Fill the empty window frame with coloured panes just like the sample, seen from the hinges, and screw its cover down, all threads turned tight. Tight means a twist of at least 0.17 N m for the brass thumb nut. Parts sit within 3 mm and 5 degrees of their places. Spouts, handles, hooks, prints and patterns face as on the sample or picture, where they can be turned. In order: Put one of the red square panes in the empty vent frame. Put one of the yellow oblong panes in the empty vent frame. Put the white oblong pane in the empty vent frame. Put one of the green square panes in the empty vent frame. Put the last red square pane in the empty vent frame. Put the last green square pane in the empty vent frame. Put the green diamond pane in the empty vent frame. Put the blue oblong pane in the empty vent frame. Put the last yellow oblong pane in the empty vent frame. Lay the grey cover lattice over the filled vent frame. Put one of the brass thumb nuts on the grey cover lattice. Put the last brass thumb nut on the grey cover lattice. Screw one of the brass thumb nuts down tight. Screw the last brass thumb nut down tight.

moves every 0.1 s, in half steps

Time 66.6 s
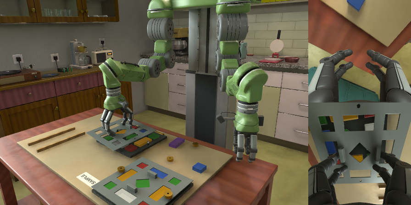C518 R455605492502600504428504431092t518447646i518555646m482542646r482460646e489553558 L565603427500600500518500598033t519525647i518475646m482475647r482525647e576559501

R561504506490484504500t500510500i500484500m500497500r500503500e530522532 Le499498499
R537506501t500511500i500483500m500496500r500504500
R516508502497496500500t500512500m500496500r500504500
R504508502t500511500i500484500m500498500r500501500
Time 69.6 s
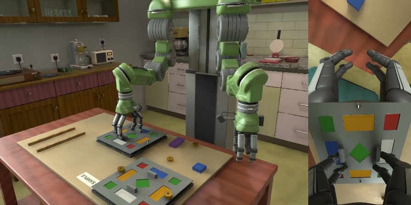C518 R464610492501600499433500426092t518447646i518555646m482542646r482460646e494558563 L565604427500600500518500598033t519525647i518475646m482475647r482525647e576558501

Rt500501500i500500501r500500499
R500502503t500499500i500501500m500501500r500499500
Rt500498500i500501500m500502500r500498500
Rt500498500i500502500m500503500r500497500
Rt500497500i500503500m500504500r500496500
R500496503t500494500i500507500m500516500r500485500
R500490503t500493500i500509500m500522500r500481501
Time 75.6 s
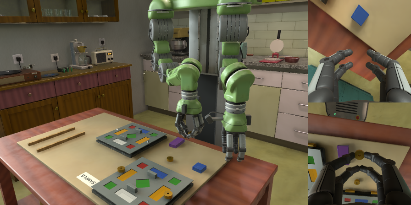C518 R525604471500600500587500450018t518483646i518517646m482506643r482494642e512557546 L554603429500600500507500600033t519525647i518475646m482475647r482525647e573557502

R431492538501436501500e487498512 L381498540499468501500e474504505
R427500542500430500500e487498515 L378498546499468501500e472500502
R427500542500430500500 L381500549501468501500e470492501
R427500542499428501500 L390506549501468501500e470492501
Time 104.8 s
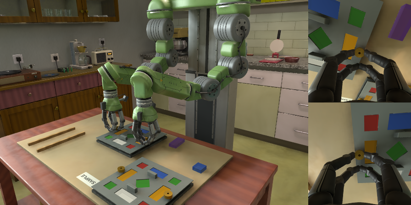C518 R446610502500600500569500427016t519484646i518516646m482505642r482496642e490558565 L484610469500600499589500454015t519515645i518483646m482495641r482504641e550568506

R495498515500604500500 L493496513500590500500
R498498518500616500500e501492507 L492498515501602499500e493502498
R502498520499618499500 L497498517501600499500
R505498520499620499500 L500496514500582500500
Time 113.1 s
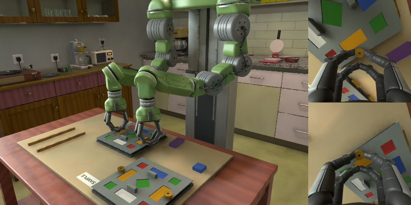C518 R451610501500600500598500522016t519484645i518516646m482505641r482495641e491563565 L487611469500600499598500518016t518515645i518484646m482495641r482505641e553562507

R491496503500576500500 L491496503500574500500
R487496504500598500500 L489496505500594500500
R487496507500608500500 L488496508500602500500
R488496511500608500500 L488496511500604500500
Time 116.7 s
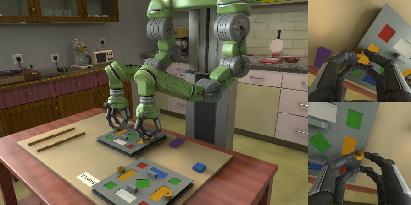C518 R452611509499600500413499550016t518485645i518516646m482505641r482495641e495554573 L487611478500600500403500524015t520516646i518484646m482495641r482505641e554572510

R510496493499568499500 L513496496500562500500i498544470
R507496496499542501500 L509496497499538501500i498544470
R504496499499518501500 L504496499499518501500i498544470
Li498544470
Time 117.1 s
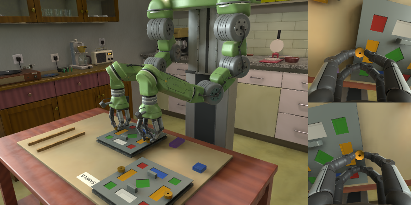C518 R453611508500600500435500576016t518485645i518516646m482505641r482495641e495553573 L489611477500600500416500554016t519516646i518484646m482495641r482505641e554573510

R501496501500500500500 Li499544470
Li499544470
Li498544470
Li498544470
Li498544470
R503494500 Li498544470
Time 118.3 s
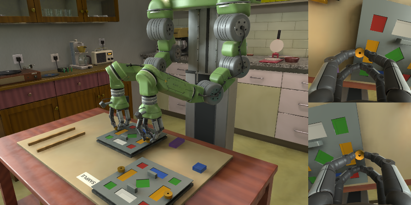C518 R453610508500600500435500576016t518484645i518516646m482505642r482495641e495553573 L489611477500600500415500553016t519516646i518484646m482495641r482505641e554573510

R500494503499488501500t500499500i500500501m500500499r500500501e499514499 L501498501500488500500t500501500i500500501m500500501r500500501
R498494504500468500500t500499500i500501500m500501500r500499500 L498498504500468500500t500501500i500499500m500499500r500501500
R496494507500446500500t500499499i500501499m500501499r500499499 L496496504500446500500t500501499i500499499m500499499r500501499
R491496508500418500500t500498499i500501498m500501499r500498499 L490496504500418500500t500501499i500498499m500499499r500501499
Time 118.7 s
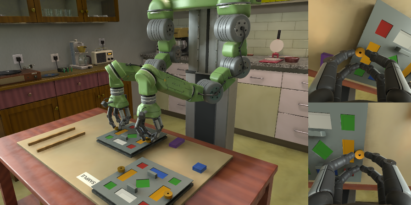C518 R452609509500600500415500553022t519482646i518519647m482508642r482493642e495555573 L488610478500600500403500525022t518520646i518482646m482493642r482507642e554572509

R487498507500394500500t500495500i500504499m500507501r500493501 L486496502500394500500t500504500i500495500m500493501r500507501
R484498504501382501500t500494501i500504500m500511503r500488503 L483496499500384500500t500505500i500495500m500489503r500511503
R484498501501380501500t500497501m500512504r500488504 L485498495500380500500t500505500m500488503r500512503
R484498498500380500500m500509503r500491503 L486498491500380500500t500501501m500490503r500510503
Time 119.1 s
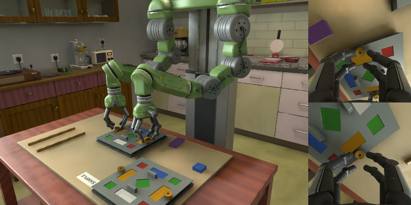C518 R449609509500600500404500471031t518476646i518523646m482519645r482481645e494559572 L484610477500600500418500443032t518525646i518477646m482482645r482518645e552567509

R485498495500382500500m500506502r500494502 L489498488499380501500
R488498490500380500500 L492498486499380501500m500496501r500504501
R490500487501380501500 L496498484500380500500m500498501
R495498483501380501500e492508488 L499498484501382501500e495486491
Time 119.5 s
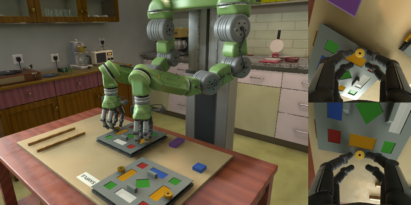C518 R446609507500600500462500407031t519477646i518523646m482523646r482477646e491562568 L482610474500600500492500400031t518524647i518477646m482477646r482523646e550562508

R498498483500380500500m500501500r500499500 L503498483500382503500
R502498482500380500500 L509500483500380500500i500500501
R506498483500382500500 L510498485500380500500
R510498485500382500500 L513498488500382500500
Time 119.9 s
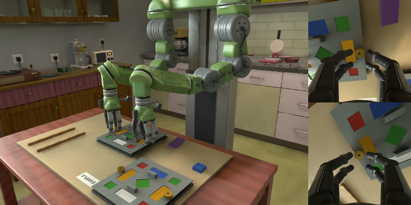C518 R446609503500600500548500412031t519477646i518523646m482523646r482477646e489564565 L483610470500600500572500431031t518524647i518476647m482476647r482523646e551558507

R513498488501380501500 L516498491500382500500
R516498491501380501500 L520498495500380500500
R519498493500380500500e500506494 L520498498499380501500e515490505
R519498496500382500500e501498499 L520498503499382501500e514502506
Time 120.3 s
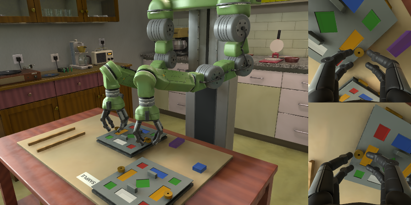C518 R449609501500600500598500482031t519477646i518523646m482523646r482477646e489566564 L487610469500600499599500512031t518524647i518476647m482476647r482523646e554555507

R520500501500382500500e503496500 L518498508501382501500e514506506
R520500506500380500500e504498502 L518498510501380501500e513508507
R518498510500380500500e504498504 L514498512500380500500e513508507
R515498513499380501500e504498504 L511500517500380500500e510508507
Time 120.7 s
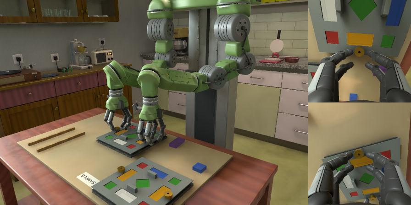C518 R453609502500600500576500565031t519477646i518523646m482523646r482477646e491566565 L490609471500600500554501584031t518524647i518476647m482476647r482523646e557556509

R512500516499382501500e505498509 L509500519500382500500e508506509
R511502517500380500500e505498509 L505502520501380501500e507504507
R507502519500384500500t500501500i500499500m500499500r500501500e504498507 L501502518501384501500t500498500i500502500m500502500r500499501e503504506
R502502517500406500500t500504499i500494499m500494499r500506499 L498502516500404500500t500495498i500506498m500506498r500496499e500500503
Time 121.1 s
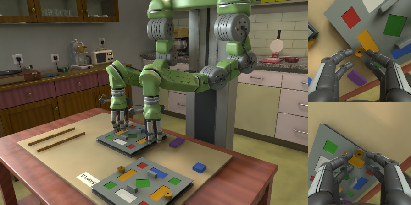C518 R454609505500600500501500600030t519477646i518523646m482523646r482477646e493566569 L491610475500600500472500596029t518523647i518477647m482477647r482523647e559557511

R500502511500432500500t500501500i500499500m500499500r500501500 L497500511500430500500t500499500i500501500m500501500r500499500e499494501
R500500506500462500500t500505499i500493498m500493498r500507498 L497500506500462500500
Rt500499501i500502501m500502501r500498501e496528496
R501498501i500502501m500502501r500498501 Li500499500
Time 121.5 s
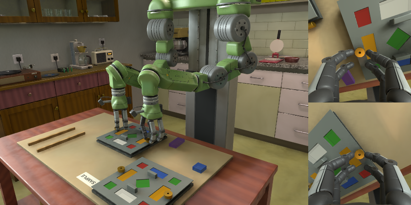C518 R454610506500600500478500597024t519480646i518520646m482520646r482480646e493569569 L490610475500600500450500586028t518522647i518478647m482478647r482522646e558556511

Ri500503501
Rt500499500
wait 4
R501500501
R501502501
hold
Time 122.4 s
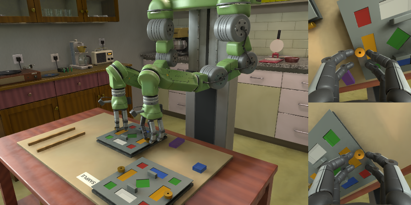C518 R454610506500600500478500598028t519478647i518522647m482522647r482478647e493569569 L490610475500600500450500587028t518522647i518478647m482478647r482522646e558556511

hold
hold
R502500496500522500500t500506500i500494500m500494500r500506500 L504498499500522500500t500494500i500506500m500506500r500495500
R500500492500550500500t500510500i500489500m500490500r500510500 L506498495500548500500t500489500i500511500m500510500r500489500e499514496
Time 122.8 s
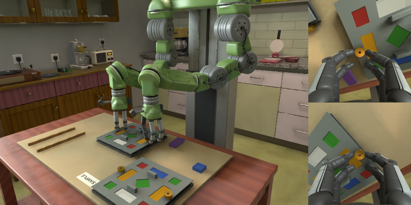C518 R454610506500600500489500599022t519481647i518520647m482519647r482481647e493569569 L491610475500600500460500592022t518519647i518481647m482481647r482520646e559557511

R500498489499580501500t500508497i500488496m500488496r500513496 L506498489500576500500t500491497i500512496m500512496r500488496e495520494
R499498487499600501500t500519491i500472486m500473486r500527486 L503498486500598500500t500482491i500528486m500526487r500474487e492518491
R495500486500610500500t500530482i500459472m500463474r500537474 L499500484500608500500t500471482i500541473m500536475r500464476e490516490
R492498486500608500500t500532481i500458471m500468477r500532477 L496498484500610500500t500469481i500544470m500532477r500469478e488516490
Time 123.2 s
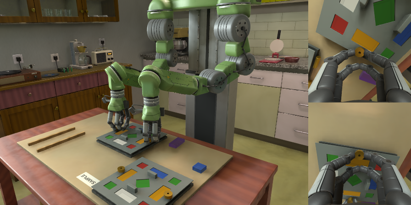C518 R453611503500600500559500581016t518484646i518516646m482505641r482495641e493565567 L491611472500600500530500596016t519515646i518483646m482495641r482505641e557561510

R492496491499590501500t500533481i500456471m500468478 L493496487500610500500t500468481i500545470m500532478r500469479e486516488
R493496496499566501500 L492496488499606501500
R497496497500536500500 L490496493499588501500
R500496500500512500500r500531478 L492496497500564500500t499469482
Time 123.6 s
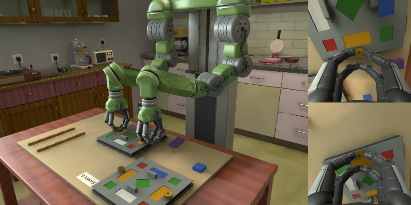C518 R452611501500600500586500551016t518485645i518516646m482504641r482495641e492563566 L489610469500600500584500554016t519515645i518483646m482496642r482505641e555564508

L496496501500536500500
hold
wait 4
R503494503
hold
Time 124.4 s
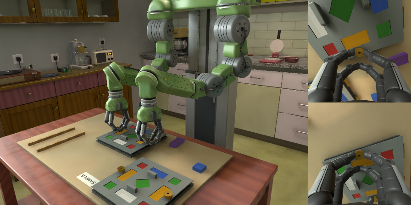C518 R452610501500600500586500552016t518484646i518516646m482504641r482495641e492563566 L489611469500600500589500545016t519515646i518483646m482496642r482505641e554564507

hold
R500494500500518500500 L497496503501518501500
R497494500500538500500 L496496501500540500500
R494494500499560501500 L491496503500564500500
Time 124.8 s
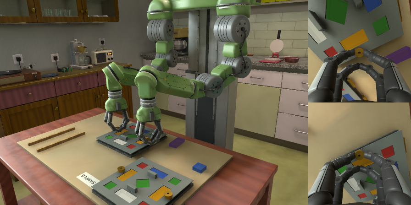C518 R451610501500600500593500536016t517484646i518516646m482504641r482495641e491562566 L488610469500600500596500528016t519515646i518483646m482496642r482505641e553565507

R492494500499572501500i499456470 L489496502500578500500
R492494500500566500500 L490496504500570500500
R496494501500550500500i499456470 L494496505501552501500
R499494501500528500500t502532482i499456470 L497496506501530501500
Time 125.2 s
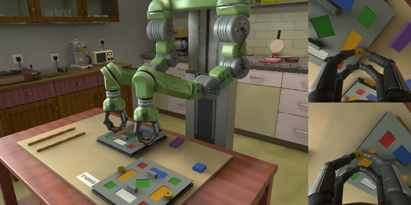C518 R449610501500600500600500495016t517484646i518516646m482504641r482495641e491559566 L486610468500600500599500483016t519515646i518483646m482496642r482505641e551566506

Ri498456470
Ri498456470 Li501545469
Ri498456470 L501496504500502500500
R501494501501504501500t501532481i498456470
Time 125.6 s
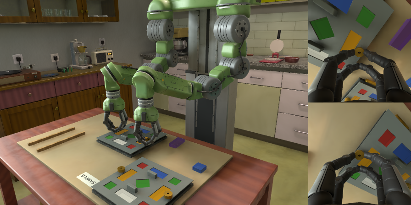C518 R449610501500600500600500493016t518484646i518516646m482504641r482495641e491559566 L486610468500600500598500481016t519515646i518483646m482496642r482505641e551566506

R500496503501516501500i498456470
R497494503500532500500i498456470 Li501545469
R496494504500550500500i498456470 Li501545469
R493494504500562500500i498456470 Li501545469
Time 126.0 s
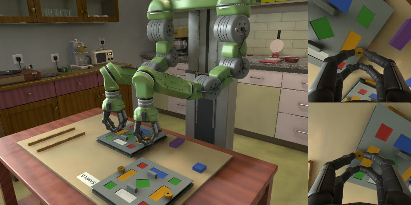C518 R448610501500600500594500467016t517484646i518516646m482504641r482495641e490558565 L486610468500600500598500481016t519515646i518483646m482496642r482505641e551566506

R494494505500556500500i498456470 L503496506i502545469
R497494506500542500500i498456470 Li502545469
R500494503500524500500i498456470 Li502546469
R501494501500510500500i497456470 Li502546469
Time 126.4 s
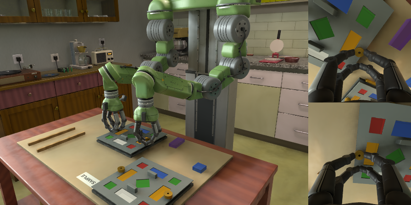C518 R447610502500600500583500445016t517484646i518516646m482504641r482495641e490557566 L486610468500600500598500481016t519515646i518483646m482496642r482505641e551566506

Ri497456470 Li502546469
Ri497456470 Li502546469
Rt502525488i498464480m500475485r500525485 Lt499476488i502537479m500525484r500476485
R503496500500496500500t501509497i499487495m500491496r500509496 L503496506500496500500t500491497i501514495m500509496r500491496
R503496500500492500500t500499500i500501500m500501500r500500499 L504496504500490500500t500501500i500500501m500500501r500500501
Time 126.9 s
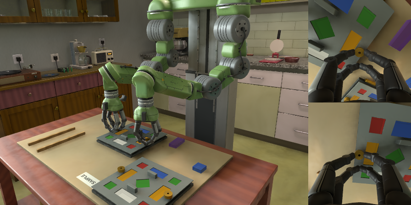C518 R447610501500600500585500447018t517483646i518517646m482505642r482494642e490557566 L486610468500600499599500484017t520516646i518483647m482495642r482506642e551566506

Rr500499500 Li500499500m500499500r500501500
R503496503t500499499i500501499m500501499r500499499 Lt500501499i500499499m500499499r500501499
R503496503t500499500i500501500m500501500r500499500 L503498503t500502499i500499499m500499499r500501499
R501494501t500495500i500505500m500508501r500493501 L501494501t500506500i500495500m500493501r500508501
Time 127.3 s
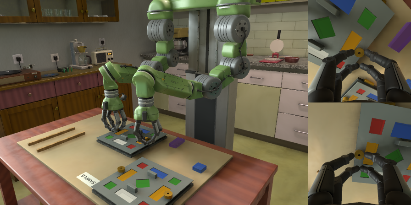C518 R447610501500600500585500448023t517480646i518519646m482508642r482492642e490556566 L486610469500600500599500486023t520519645i518480647m482492642r482508642e551566506

R501484501t501489500i500509500m500516503r500485503 L501482501t499510501i500490500m500484503r500516503
R501470504t501491500i500508500m500517503r500484503e497498497 L503470500t499507501i500492500m500483504r500516504e493492496
R502458511t501496500m500513503r500487503e500496500 L511460503t499504501i500496500m500487503r500512503e501482499
R502452520r500492502e503496506 L520450503m500493501r500507502e507476502
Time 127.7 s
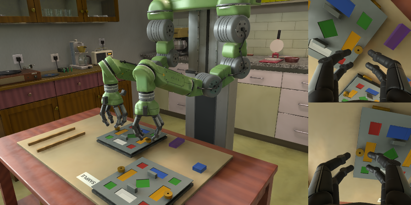C518 R447602503500600499585500448040t518471646i518527646m482525646r482475646e490556566 L487603469500600499599500486039t518527647i518472647m482475646r482525646e551564506

R503448535m500504501 L535446508t500501500m500496500
R506452550e509498524 L548450510
R504452554e511500526 L555454512r500501500e518482508
R503462552 L553464510r500501500
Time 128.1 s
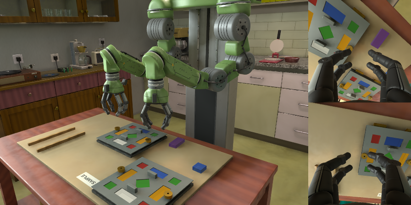C518 R448592513499600499585500448040t518472646i518528646m482527646r482473646e492555571 L497593471499600499599501486040t519528647i518472647m482473646r482527647e557559509

R503476541r500499500e509496519 L541476508
R501486527 L527484505
R501494513501498501500 L513494502
R501498504
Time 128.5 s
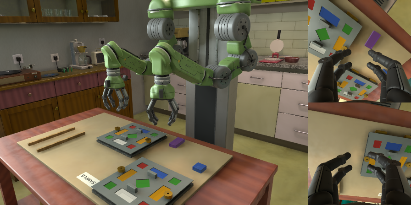C518 R448590518499600499586501448040t518472646i518528646m482527646r482472646e494554574 L502590472499600500599500486040t519528647i518472647m482472646r482528647e562556511

hold
L501498501
hold
hold
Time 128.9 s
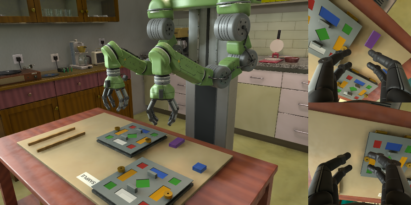C518 R448590517499600500586501448040t518472646i518528646m482527646r482472646e494554574 L502590472500600500599500486040t519528647i518472647m482472646r482528647e562556511

hold
hold
hold
R501500501
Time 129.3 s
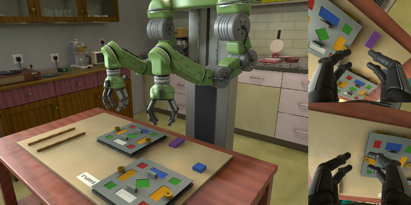C518 R448590517499600500586501448040t518472646i518528646m482527646r482472646e494554574 L502590472500600500599500486040t519528647i518472647m482472646r482528647e562556511

hold
R501500501
hold
hold
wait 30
done
